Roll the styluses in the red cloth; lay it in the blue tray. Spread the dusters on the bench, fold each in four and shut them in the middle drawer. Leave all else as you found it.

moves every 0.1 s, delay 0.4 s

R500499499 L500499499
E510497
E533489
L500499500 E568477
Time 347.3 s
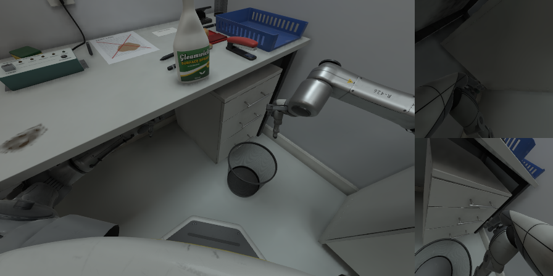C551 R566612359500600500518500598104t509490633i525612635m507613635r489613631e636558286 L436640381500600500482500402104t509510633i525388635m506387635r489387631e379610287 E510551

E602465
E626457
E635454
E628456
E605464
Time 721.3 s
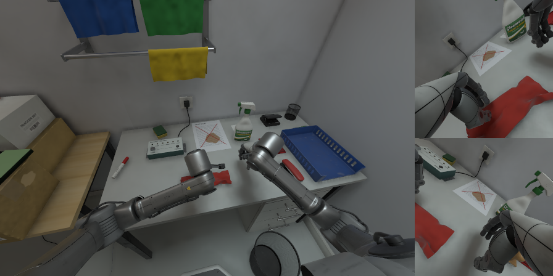C543 R547649366501600493480507598049t513519635i524584636m506584635r489584631e604629281 L493652352501600495515495401015t516465634i525435635m506432635r488433631e422623286 E489543

L507512500
L504507499
hold
hold
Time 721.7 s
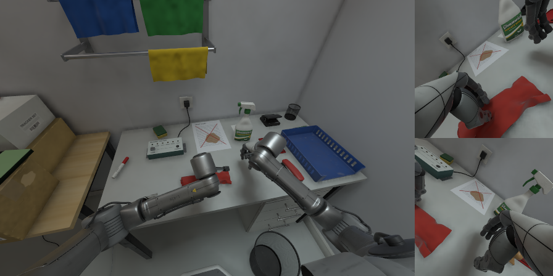C543 R548648366501600493480507598049t513519635i524584636m506584635r489584631e604628281 L497657353501600495515495401015t516465634i525434636m506433635r488433631e425624286 E489543

hold
hold
hold
R500498498
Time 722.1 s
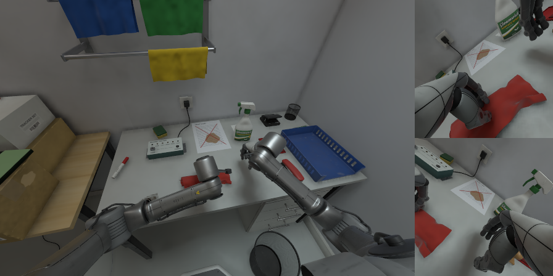C543 R548649366501600493480507598049t513519635i524584636m506584635r489584631e604628281 L499661353501600495515495401015t516465634i525434636m506433635r488433631e427625285 E489543

L500498498
hold
hold
R499499499
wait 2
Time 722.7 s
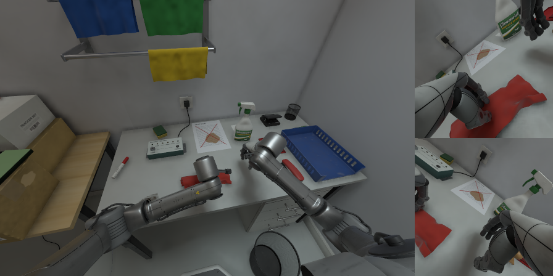C543 R548648366501600493480507598049t513519635i524584636m506584635r489584631e604628281 L499661353501600495515495401015t516465634i525434636m506433635r488433631e427625285 E489543

L499500499
L499501499
hold
L500500499
L500500499
hold
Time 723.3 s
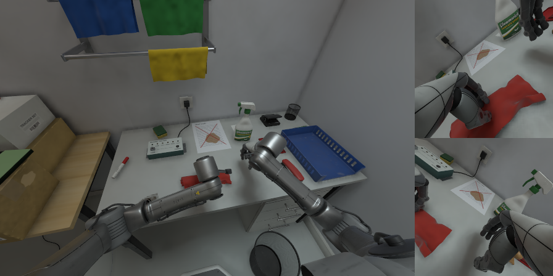C543 R548648366501600493480507598049t513519635i524584636m506584635r489584631e604628281 L499661353501600495515495401015t516465634i525434636m506433635r488433631e427625285 E489543

L499500499
L499501499
hold
hold
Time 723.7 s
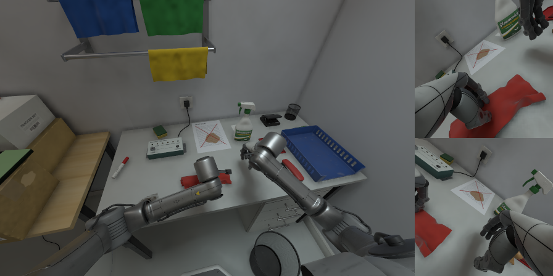C543 R548648366501600493480507598049t513519635i524584636m506584635r489584631e604628281 L499661353501600495515495401015t516465634i525434636m506433635r488433631e427625285 E489543

hold
hold
hold
L499500499i501499500
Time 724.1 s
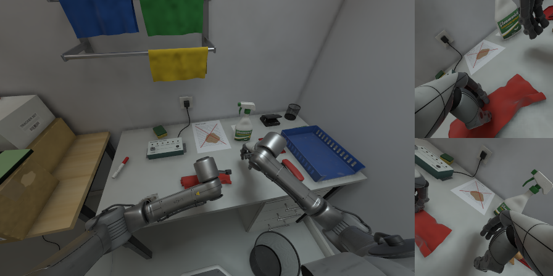C543 R548648366501600493480507598049t513519635i524584636m506584635r489584631e604628281 L499662353501600495515495401015t516465634i525434636m506433635r488433631e427625285 E489543

L499501499
hold
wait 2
Lt500502500i500496500m500497500r500498500
L500501498
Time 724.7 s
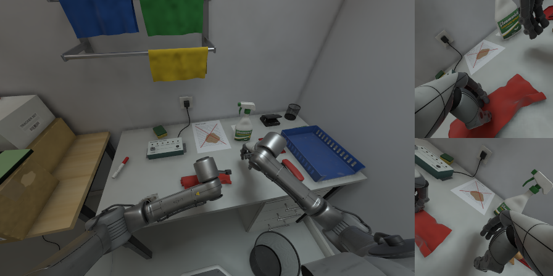C543 R548648366501600493480507598049t513519635i524584636m506584635r489584631e604628281 L499662353501600495515495401015t516465634i525434635m506433635r488433631e427625285 E489543

L500501496501500500500t499504500i500494500m500495500r500496500
L500501495503500500500i500494500m500496501
L500501495504500501500t499504500i499493500m500494501r500496500
L500501496504500501500
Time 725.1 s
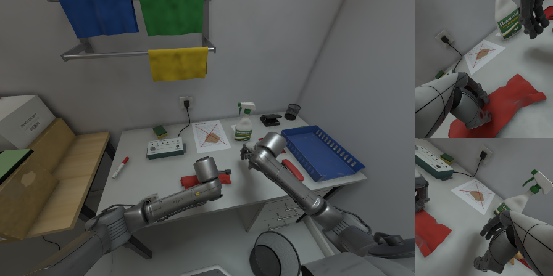C543 R548648366501600493480507598049t513519635i524584636m506584635r489584631e604628281 L499662353501600495515495401016t516466634i525433635m506433635r488433631e427625285 E489543

L500502496505500501500t499504500i500494501m500494501r500496500
L500502495508500501500i500499501m500495501
L500502495510500501500t499504500i501499500m500493500r500496500
L500503495510500501500m500495500
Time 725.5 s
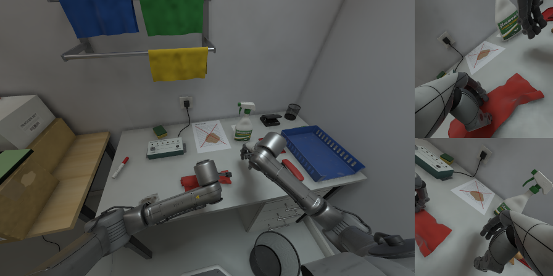C543 R548648366501600493480507598049t513519635i524584636m506584635r489584631e604628281 L499662352500600499515499401026t515470634i525427635m506428635r488429632e426626284 E489543

L500502495510500501500t499503500i500498500m500494500r500497500
L500502495509500501500
L500502496507500501500t499504500i500497500r500497500
L500501496504500501500m500501500
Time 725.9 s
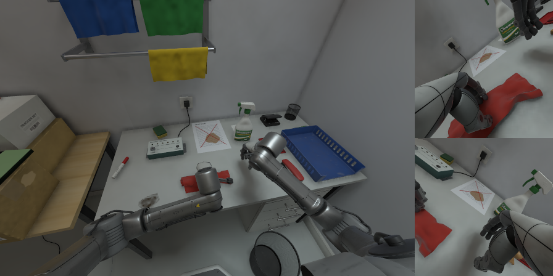C543 R548648366501600493480507598049t513519635i524584636m506584635r489584631e604628281 L499663351499600509515509402034t515474634i525423636m506423635r488424632e425628281 E489543

L500500497m500502500
L500500498501500500500
hold
Lt500503500m500501500
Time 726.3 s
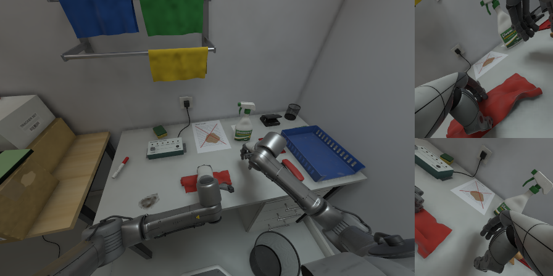C543 R548648366501600493480507598049t513519635i524584636m506584635r489584631e604628281 L499664350497598521515521403041t514477634i525421635m506417635r488421632e424630278 E489543

hold
hold
Lt499503501
hold
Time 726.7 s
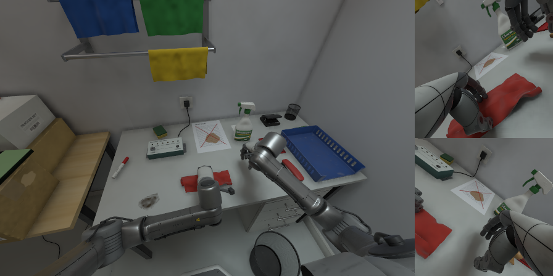C543 R548648366501600493480507598049t513519635i524584636m506584635r489584631e604628281 L499664350497597523515523404042t514477634i525419635m506419635r488420632e424630278 E489543

hold
L499501499t499504501
hold
hold
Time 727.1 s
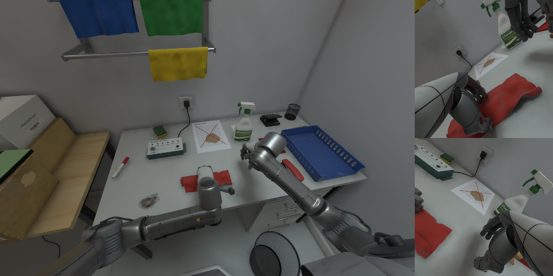C543 R548648366501600493480507598049t513519635i524584636m506584635r489584631e604628281 L499664350497597523515523404042t514478634i525419635m506419635r488420632e424630278 E489543

hold
Lt499505500
hold
Lt499508500i500498500m500498500r500498500
L499501498
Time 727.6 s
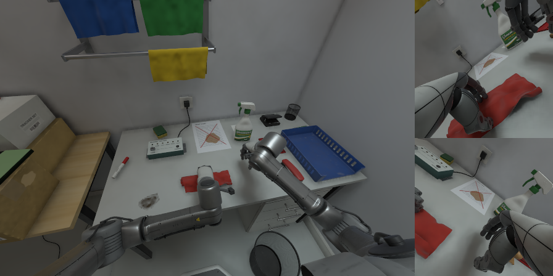C543 R548648366501600493480507598049t513519635i524584636m506584635r489584631e604628281 L499664350497597523515523404042t514478634i525419635m506419635r488420632e424630278 E489543

L499501497t499509500i500498500m500497500r500497500
L499502496499500500500t498511500i500497500m500497500r500496500
L499502496498500500500
L500501495497500500500t498513499i500495500m500496500r500495500
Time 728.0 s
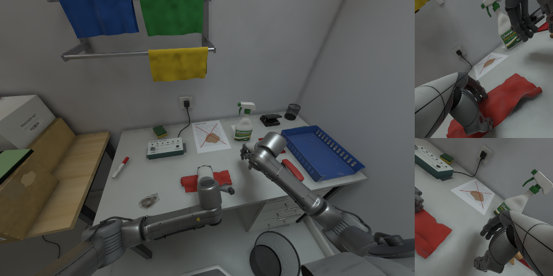C543 R548648366501600493480507598049t513519635i524584636m506584635r489584631e604628281 L499664350497597523515523404044t514479634i525418635m506419635r488419632e424630278 E489543

L500501495t498511500i500498500m500497500r500498500
L500501496498500500500t498513499i500495500m500494500r501495500
L499501496i500497500m500494500r501497500
L500501496498500499500t498513499i500494500m500491500r500494500
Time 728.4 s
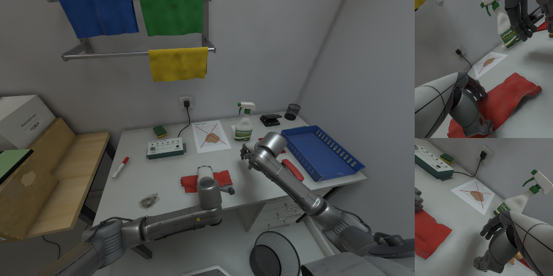C543 R548648366501600493480507598049t513519635i524584636m506584635r489584631e604628281 L499664349497598521515521403051t513483634i525415635m506416635r488414632e424630278 E489543

L500501495r500497500
L500501495t498513499i500494500m500490500r500495500
L499501495499500500500i500495500m500491500r500496500
L499501496498500500500t498510499i500495500m500496500r500494500
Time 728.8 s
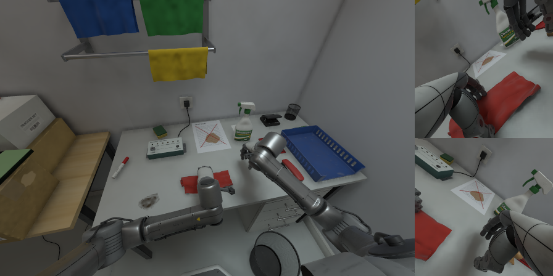C543 R548648366501600493480507598049t513519635i524584636m506584635r489584631e604628281 L500664347497598518515518403064t512491633i525411635m506410635r489410632e425631277 E489543

L499501497t499506500m500500501
L500500497t499502500i500501500r500499500
Lt501491501i500505500m500502500r500504500
Lt501485502i499508501m500503500r500506500
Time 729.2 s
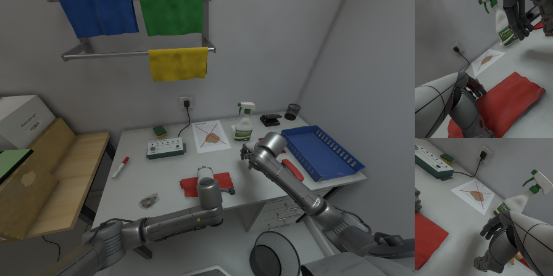C543 R548648366501600493480507598049t513519635i524584636m506584635r489584631e604628281 L500664346498599516515516402083t510501633i525404635m506400635r489404632e425631277 E489543

Lt501482502i499508501m500503500
Lt500488501i499506500m500503500r500504500
Lt500495500r500504500
Lt499500499i500502499m500503499r500505500
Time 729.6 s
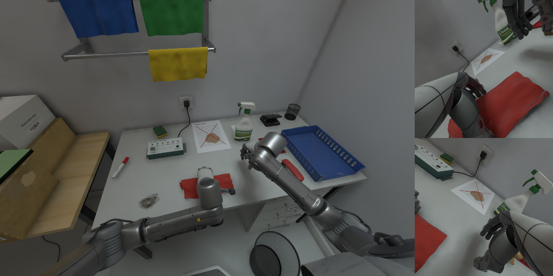C543 R548648366501600493480507598049t513519635i524584636m506584635r489584631e604628281 L500664345497599515515515402082t510501633i525405635m506401635r489403632e425631277 E489543

Li501502500m500503500r500505500
Lm500503500r500504500
L499496499i500501500m500501500r500501500
L499490499t499504500i500495500m500497500r500494500
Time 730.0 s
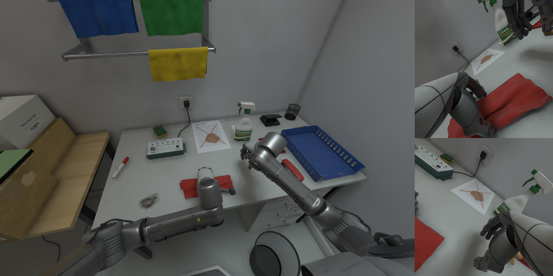C543 R548648366501600493480507598049t513519635i524584636m506584635r489584631e604628281 L500664345497599515515515402064t512488635i524411636m506404635r489409632e425631277 E489543

L499485500t499508500i500490500m500494500r500488500
L500484500t499504500i500495500m500498500r500494500
L491483498499501500500t500499500m500502500
L477483497497502499500e479494502
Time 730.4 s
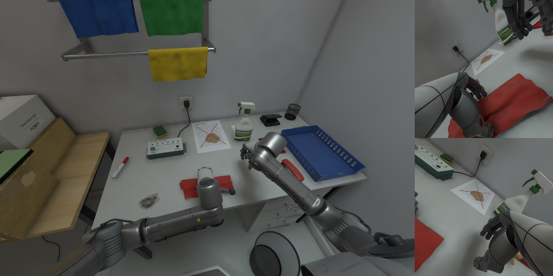C543 R548648366501600493480507598049t513519635i524584636m506584635r489584631e604628281 L500663345497599515515515402063t512489634i525412635m506407635r489413632e425631276 E489543

L466482496495503499500i500501500e469492501
L464482496495503499500e468491499
L464482496495503500500
L464482497495503500500
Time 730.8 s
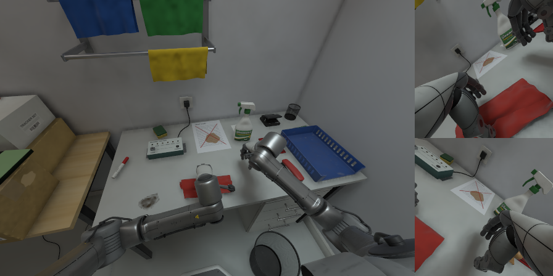C543 R548648366501600493480507598049t513519635i524584636m506584635r489584631e604628281 L497657345498599514514514402071t511493634i525406635m506405635r489405632e424630278 E489543

L464482497494503500500
L464482496494503499500
L473487497496502500500
L487493498498501500500
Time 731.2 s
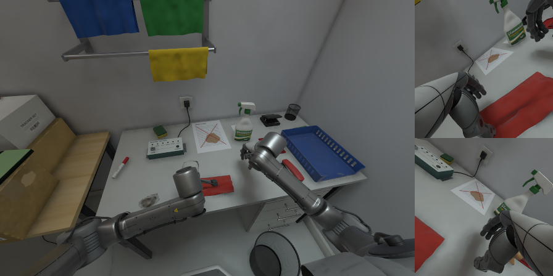C543 R548648366501600493480507598049t513519635i524584636m506584635r489584631e604628281 L483650343499600507510507401069t512492634i525406635m506406635r489406632e411627277 E489543

L497498499
hold
hold
hold
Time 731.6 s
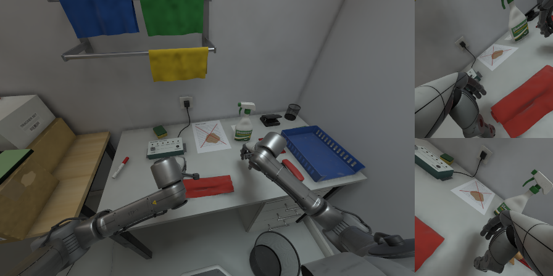C543 R548648366501600493480507598049t513519635i524584636m506584635r489584631e605628281 L471644342500600501506501400069t512492634i525406635m506406635r489406632e401624275 E489543

R511496484
R523493469501501500500
R530492460502502500500
R530492460502503500500
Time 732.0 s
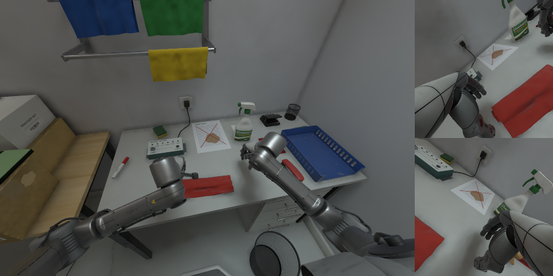C543 R548648366501600493480507598049t513519635i524584636m506584635r489584631e604628281 L471644342500600500506500400069t512492634i525406635m506406635r489406632e400623275 E489543

R529492461501502500500
R529492462501502500500
R529492462501502500500
R528492464502502500500e526481457
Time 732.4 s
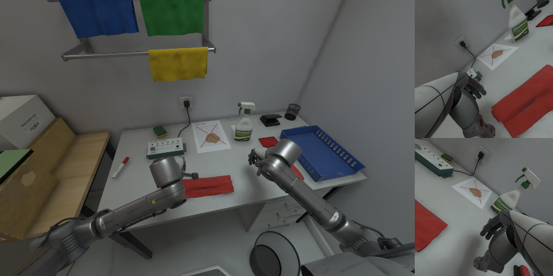C543 R557646354501600495482505598049t513519635i524584636m506584635r489584631e611628270 L471644342500600500506500400069t512492634i525406635m506406635r489406632e400623275 E489543

R519492477502502499500e551448481 Le498497503
R510495487e571409510
R505499491499500500500e567389529
R504501490499500501500e546394533
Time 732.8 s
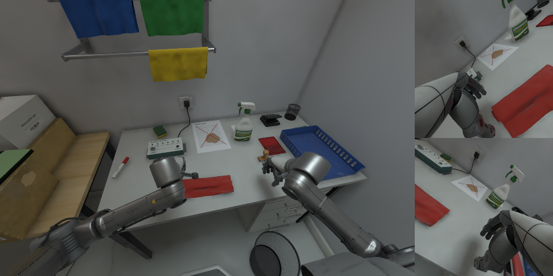C543 R569643339500600497485503599049t513519635i524584636m506584635r489584631e620625252 L471644342500600500506500400069t512492634i525406635m506406635r489406632e400623275 E489543

R505498490e528403533
R506497490e515422526
R507498490e506441519
R506498491e502455514
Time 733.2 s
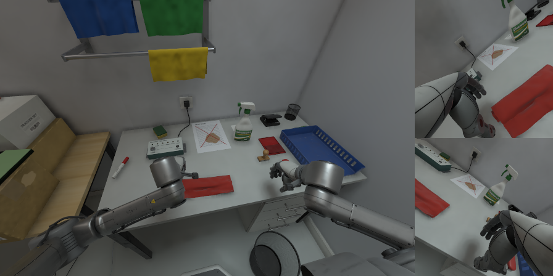C543 R574642334501600499486501599049t513518635i524584636m506584635r489584631e643594251 L471644342500600500506500400069t512492634i525406635m506406635r489406632e399623275 E489543

R506498492e501462513
R507497491500501501500e498462511
R515495481e494444510
R524495469501502500500e492435504
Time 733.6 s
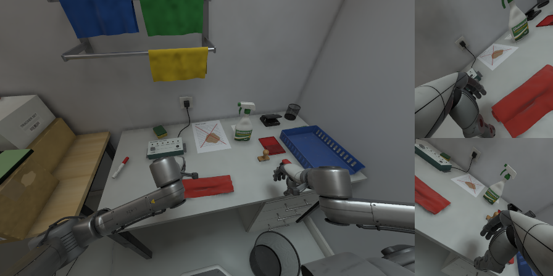C543 R576642330501600499487501599049t513518635i524584636m506584635r489584631e651563261 L471644342500600500506500400069t512492634i525406635m506406635r489406632e399623275 E489543

R527505464503502500500
R525519465505501501500
R525528467506500501500
R524530468506499501500
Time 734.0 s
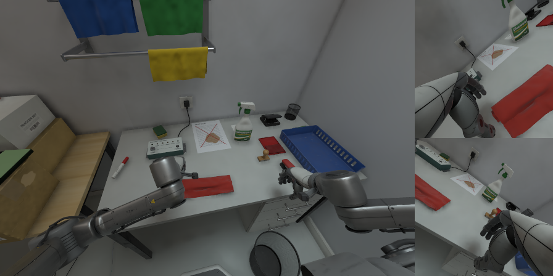C543 R581640324500600500488500599049t513518635i524584636m506584635r489584631e650545265 L471644342500600500506500400069t512492634i525406635m506406635r489406632e399623275 E489543

R523530467506500501500
R523529467506500501500
R523528467506500501500
R523529468506500501500
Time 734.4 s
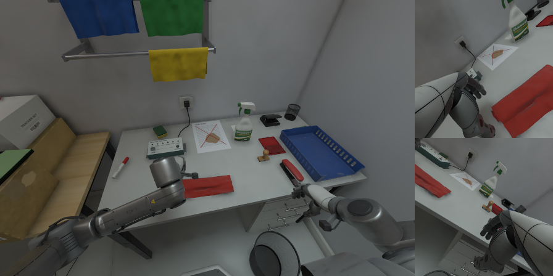C543 R591648311500600508489492599049t513518635i524584636m506584635r489584631e649535263 L471644342500600500506500400069t512492634i525406635m506406635r489406632e399623275 E489543

R523529468506500501500
R523529468506500501500
R516531471506499500500
R507535473506498500500e500539477
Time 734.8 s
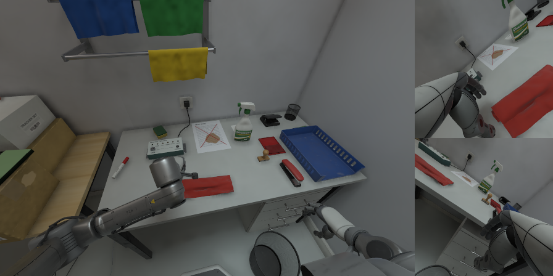C543 R601660299498599517489483598049t513518635i524584636m506584635r489584631e652542256 L471644342500600500506500400069t512492634i525406635m506406635r489406632e399623275 E489543

R502537475507498501500e497545478
R501537475507498501500
R501537474506498501500
R500538474506498501500
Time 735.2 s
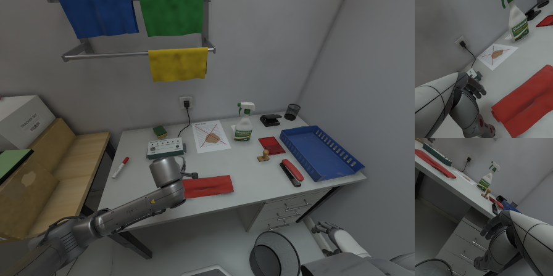C543 R609673287497596526488474596049t513518635i524584636m506584635r489584631e653554247 L471644343500600500506500400069t512492634i525406635m506406635r489406632e399623276 E489543

R501538475506498500500
R501537475506498500500e486542487
R501537475506497501500
R501536476506498501500
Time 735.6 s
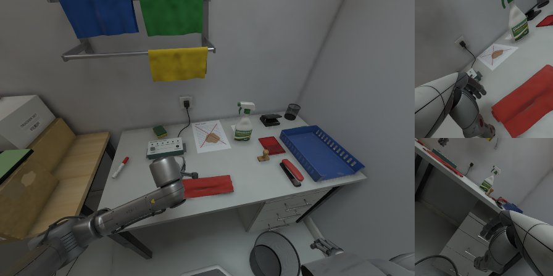C543 R609688277494593535486464592049t513518635i524584636m506584635r489584631e651571238 L471644343500600500506500400069t512492634i525406635m506406635r489406632e399623276 E489543

R500524483504499500500
R499509492
hold
hold
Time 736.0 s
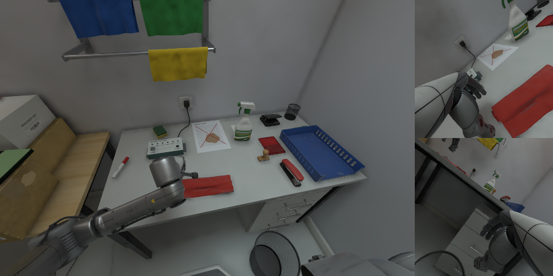C543 R610704268490589544483455588049t513518635i524584636m506584635r489584631e645588231 L471644343500600500506500400069t512492634i525406635m506406635r489406632e399623276 E489543

hold
hold
R500500499
R500502499
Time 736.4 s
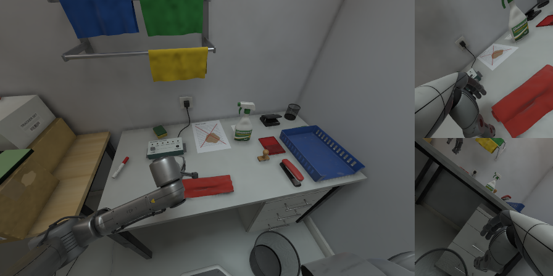C543 R610708265490588546483453586049t513518635i524584636m506584635r489584631e642596228 L471644343500600500506500400069t512492634i525406635m506406635r489406632e399623276 E489543

R499504500e500504502 L499498499e501503503
R499506500e501506502 Le501505504
R499508500e501508501 Le502507505
R500509499e501510500 Le502507506
R500512499e501512500 Le502509507
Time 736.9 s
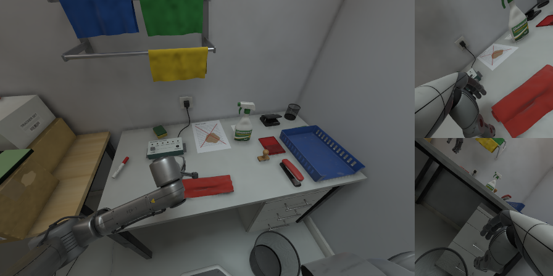C543 R610709265491588546483453586049t513518635i524584636m506584635r489584631e642596228 L471644343500600500506500400069t512492634i525406635m506406635r489406632e399623276 E489543

R500513499e501514500 Le502510508
R500515500e500515500 Le503511508
R500516500e500517501 Le503511509
R499518499e500518501 Le503512510
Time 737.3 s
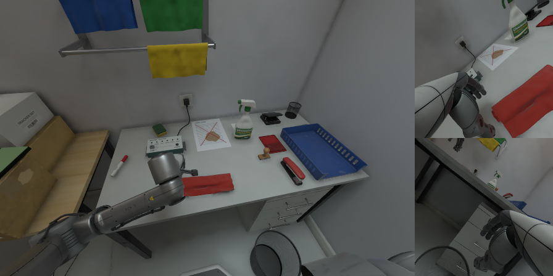C543 R610708265491588546483453587049t513518635i524584636m506584635r489584631e642595229 L471639343500600500506500400069t512492634i525406635m506406635r489406632e399621278 E489543

R499519499e500520500 Le504513511
R499520499e500521500 Le504514512
R500521499e500522500 Le505514513
R500522500e500523500 Le505514513
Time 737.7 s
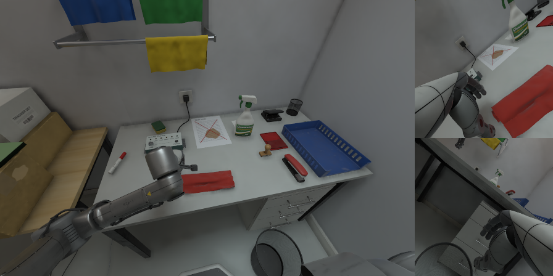C543 R610708265491588546483453587049t513518635i524584636m506584635r489584631e642595229 L471633343500600500506500400069t512492634i525406635m506406635r489406632e400619280 E489543

R500523500e500523500 Le505513513
R499523499e500524501 Le506513513
R499523499e500524501 Le506513513
R500523499e500524500 Le500506516
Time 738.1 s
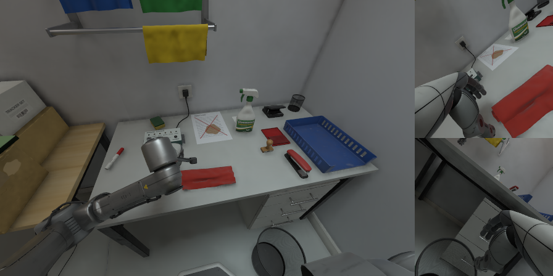C543 R610708265491588546483453586049t513518635i524584636m506584635r489584631e642594229 L471624343500600500506500400069t512492634i525406635m506406635r489406632e401615285 E489543

R500523500e500523500 Le491495519
R499523499e499523500 Le486488520
R499523500e499523500 Le487487518
R500522499e500522500 Le489489517
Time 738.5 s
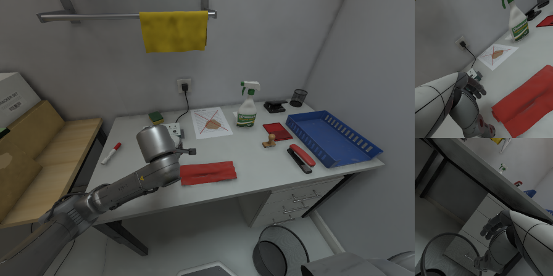C543 R610709265491588546483453586049t513518635i524584636m506584635r489584631e642595229 L471614343500600500506500400069t512492634i525406635m506406635r489406632e403612290 E489543

R500521499e501521500 Le491491515
R500519499e502520501 Le493493513
R499519500e502519501 Le495495512
R500517500e502518501 Le496496510
